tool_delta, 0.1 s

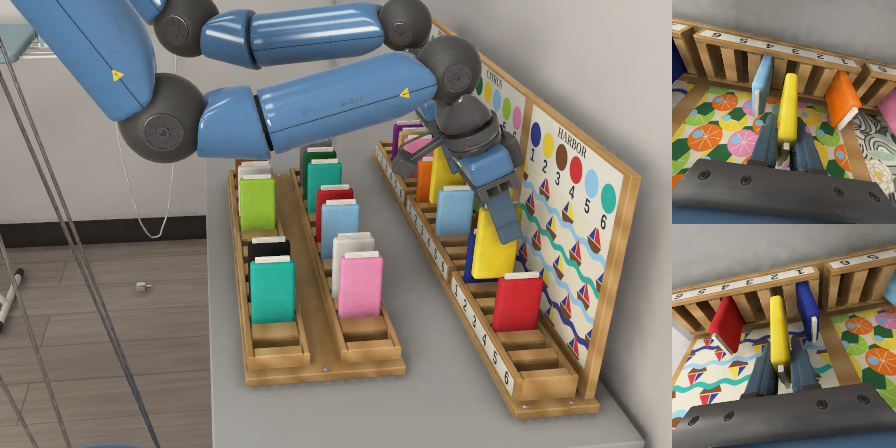R 224 432 885, 41 91 7, -16 0 99, 20. L 191 428 1102, 41 91 7, -16 0 99, 20. Base. Camera 1412, 1 44 90, 100 -3 0

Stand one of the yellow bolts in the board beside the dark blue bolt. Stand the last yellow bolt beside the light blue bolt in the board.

R501501516500499500480 L505502517500500500480 B500500500
